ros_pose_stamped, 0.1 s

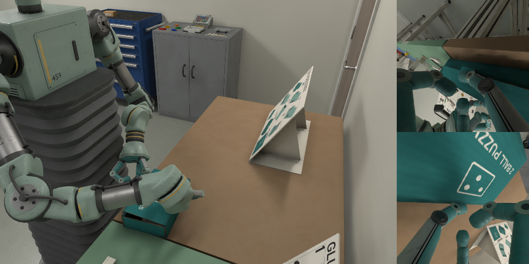R 509 -86 58, -18 58 -79, 4 81 58, 10, tips 0 0 147, 17 9 108, -17 10 109. L 351 -85 48, 32 -69 -65, 1 69 -72, 9, tips 0 0 147, 16 -9 108, -16 -9 108. Base. Camera 787 -655 688, -31 79 -53, 93 36 1
right_pose: {position: {x: 0.5088, y: -0.0860, z: 0.0576}, orientation: {x: 0.007, y: -0.947, z: -0.308, w: 0.092}}
right_gripper: {position: 0.0099}
right_thumb: {thumb_x: 0.0000, thumb_y: 0.0000, thumb_z: 0.1467}
right_index: {index_x: 0.0168, index_y: 0.0094, index_z: 0.1082}
right_middle: {middle_x: -0.0170, middle_y: 0.0096, middle_z: 0.1085}
left_pose: {position: {x: 0.3508, y: -0.0849, z: 0.0484}, orientation: {x: -0.058, y: 0.907, z: -0.389, w: 0.151}}
left_gripper: {position: 0.0092}
left_thumb: {thumb_x: 0.0000, thumb_y: -0.0002, thumb_z: 0.1467}
left_index: {index_x: 0.0162, index_y: -0.0095, index_z: 0.1085}
left_middle: {middle_x: -0.0164, middle_y: -0.0094, middle_z: 0.1080}
base: {forward: 0.0000, left: 0.0000, turn_left: 0.000}

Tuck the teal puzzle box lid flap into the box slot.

right_pose: {position: {x: 0.5076, y: -0.0864, z: 0.0546}, orientation: {x: 0.007, y: -0.947, z: -0.306, w: 0.093}}
right_gripper: {position: 0.0143}
right_thumb: {thumb_x: 0.0000, thumb_y: -0.0059, thumb_z: 0.1494}
right_index: {index_x: 0.0169, index_y: 0.0094, index_z: 0.1088}
right_middle: {middle_x: -0.0169, middle_y: 0.0095, middle_z: 0.1086}
left_pose: {position: {x: 0.3457, y: -0.0853, z: 0.0403}, orientation: {x: -0.052, y: 0.905, z: -0.388, w: 0.165}}
left_gripper: {position: 0.0111}
left_thumb: {thumb_x: 0.0000, thumb_y: 0.0030, thumb_z: 0.1485}
left_index: {index_x: 0.0158, index_y: -0.0093, index_z: 0.1083}
left_middle: {middle_x: -0.0164, middle_y: -0.0095, middle_z: 0.1080}
base: {forward: -0.0002, left: 0.0000, turn_left: 0.000}
